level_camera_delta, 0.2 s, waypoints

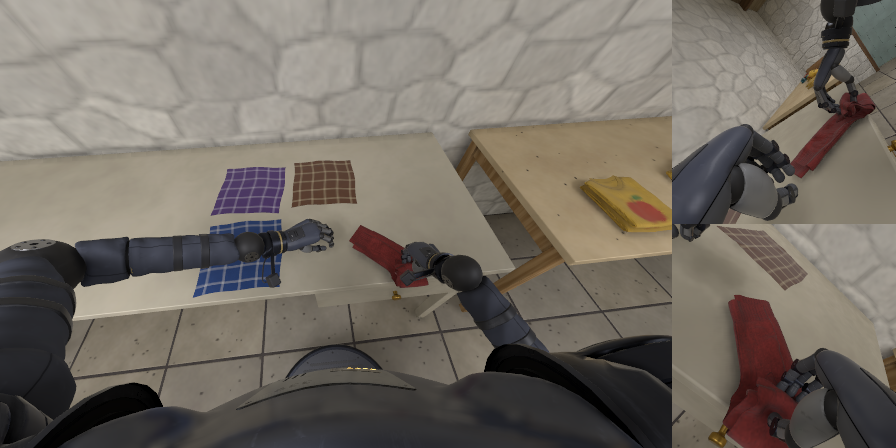R 219 624 279, 0 100 0, -19 0 98, 27, tips 16 29 123, 21 69 125, 4 73 124, -12 70 122, -28 72 109. L -29 580 329, 48 85 22, -77 53 -36, 8, tips 15 -35 124, 21 -58 125, 4 -59 126, -12 -59 122, -28 -61 109. Base. Head -5 55. Camera 1454, 0 82 57, 100 0 0

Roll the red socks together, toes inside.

R500499499499500499492t500505499i500497499m500496500r500497500l500497500 L500500500500500500501t500500500i500500500m500500500r500500500l499499500 B500500500
